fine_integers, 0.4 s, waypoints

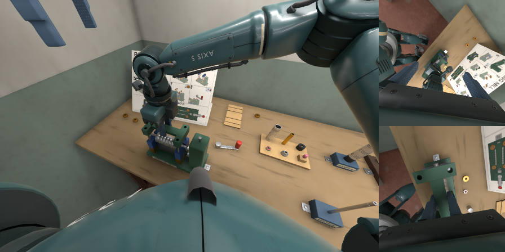R 375 102 153, 0 0 -100, 94 -33 0, 26. L 360 218 427, 0 0 -100, 98 18 0, 110. Base. Head 4 48. Camera 108 6 473, 67 5 -74, 7 -100 0
37468,10215,15311,25653,18127,35,2572,36020,21850,42684,-20111,-24071,8,11000,0,0,0,682,8390

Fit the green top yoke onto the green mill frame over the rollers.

37631,10287,13975,25675,18143,-576,1452,35976,21863,42694,-20112,-24073,3,11000,-16,5,1,678,8368
